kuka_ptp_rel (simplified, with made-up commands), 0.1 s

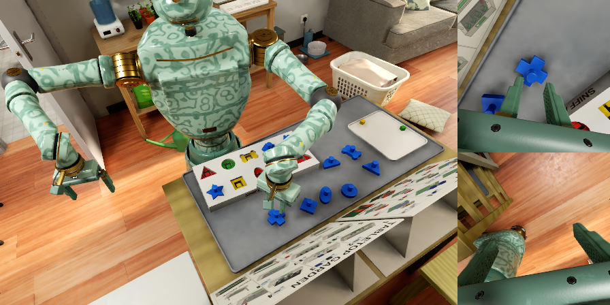R joints 151 74 -146 116 -110 91 -173, 439 -399 121, 0 0 -100, 1 -100 0, 110. L joints 90 28 -77 81 116 -116 42, 591 157 77, 0 0 -100, -74 -67 1, 30. Torso joints 217. Base. Camera 1004 6 789, -68 5 -73, 17 98 -9

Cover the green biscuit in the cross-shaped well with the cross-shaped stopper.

L: PTP_REL {A1 -0.45, A2 0.02, A3 0.01, A4 -0.04, A5 -0.57, A6 0.42, A7 -0.31}
